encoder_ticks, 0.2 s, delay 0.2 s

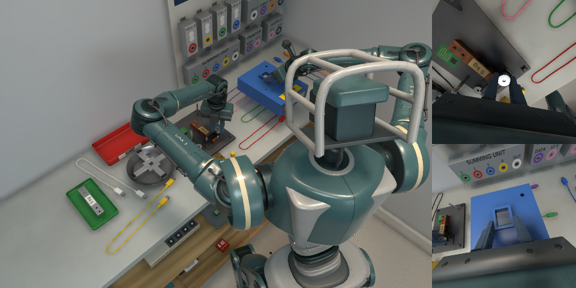R joints 114 34 -115 101 -105 42 49, 585 -73 180, 62 34 -71, 49 -87 1, 41. L joints 106 36 -114 98 -78 75 30, 475 166 68, -1 0 -100, -45 -89 0, 23. Torso joints 364. Base. Camera -384 357 1003, 64 -14 -76, -23 -97 -2
3350,2440,743,3200,848,2522,2608,41,3255,2461,749,3159,1158,2898,2389,23,364,0,0,2048

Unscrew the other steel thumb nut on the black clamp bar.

3350,2440,743,3200,849,2522,2607,31,3285,2447,708,3156,1180,2871,2979,0,364,0,0,2048
